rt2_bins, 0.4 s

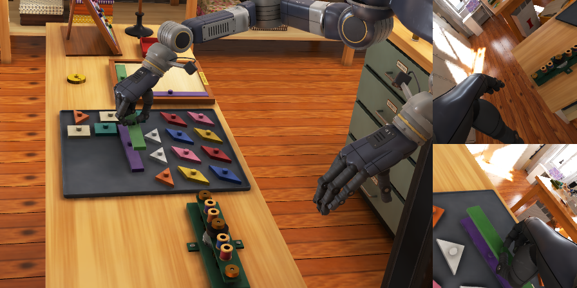R 614 -256 68, 6 3 -100, 88 47 6, 2, tips 18 34 106, 19 58 108, 6 44 66, -10 41 59, -21 40 54. L 335 347 252, 0 0 -100, -100 0 0, 96, tips 15 12 123, 21 -106 124, 4 -106 125, -13 -107 122, -28 -104 102. Base. Camera 812 1149 827, -25 -84 -49, -97 23 10

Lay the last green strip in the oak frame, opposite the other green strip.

0 88 63 128 128 128 128 255 128 128 128 128 128 128 128 129 128 127 129 128 128 129 127 128 128 128 128 128 128 0 128 128 128 128 128 128 128 128 128 128 128 128 128 128 128 128 128 128
